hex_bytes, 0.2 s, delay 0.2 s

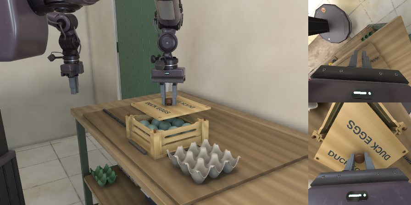R 44 280 978, 0 100 0, -96 0 27, 27. L -351 280 1195, 0 100 0, 23 0 97, 13. Base. Camera 416, -1 28 96, 100 3 0

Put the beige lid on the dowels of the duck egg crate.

8747FE7FF800800800FFF800800800800800800E1F800800800
